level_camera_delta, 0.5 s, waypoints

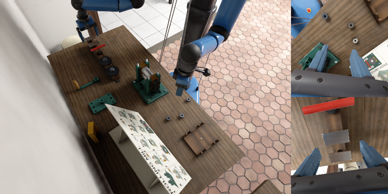R -373 753 936, 0 100 0, -83 0 -56, 92. L 156 689 475, -1 100 0, -32 -1 -95, 53. Base. Camera 880, -1 85 53, 100 1 0

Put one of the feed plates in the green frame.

R507543501500501500460 L500500500 B500500500
